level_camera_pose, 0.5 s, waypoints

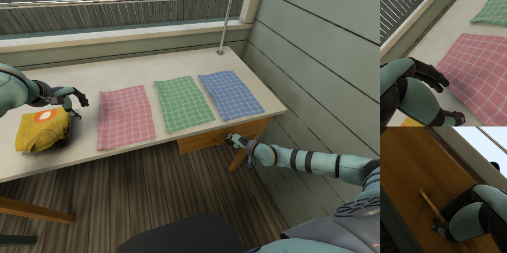R 202 634 388, -34 87 37, -58 -50 65, 0, tips 14 37 103, 17 45 105, 4 36 102. L -344 388 352, 13 99 1, 5 0 -100, 43, tips 13 -12 104, 18 -67 106, 3 -67 105. Base. Head -17 46. Camera 1360, 3 80 60, 100 -4 0
R550659347466587537442450565000t500500500i500500500m500500500 L414597338513599501505500400043t500500500i500500500m500500500 B500500500 E500500

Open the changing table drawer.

R551658344466587537442450564000t501525486i499480490m500495497 L414597338514599501505500400044m500501500
